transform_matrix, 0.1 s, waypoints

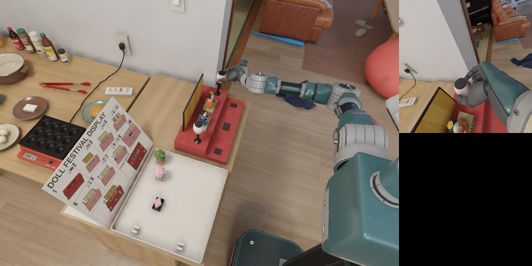R 526 -603 209, 82 0 -57, 0 -100 0, 28, tips 16 17 124, 15 74 125, 6 45 62, -10 42 56, -22 42 51. Base. Camera 379 319 1004, 15 -57 -81, -95 -31 5
matrix: 0.567 -0.002 0.824 0.526 -0.005 -1.000 0.001 -0.603 0.824 -0.005 -0.567 0.209; gripper: 0.028; thumb: 0.016 0.017 0.124; index: 0.015 0.074 0.125; middle: 0.006 0.045 0.062; ring: -0.010 0.042 0.056; little: -0.022 0.042 0.051
base: 0.000 0.000 0.000

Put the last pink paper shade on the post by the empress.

matrix: 0.572 0.015 0.820 0.533 0.009 -1.000 0.012 -0.614 0.820 0.000 -0.572 0.204; gripper: 0.014; thumb: 0.016 0.026 0.123; index: 0.016 0.066 0.124; middle: 0.007 0.045 0.062; ring: -0.010 0.042 0.057; little: -0.021 0.041 0.051
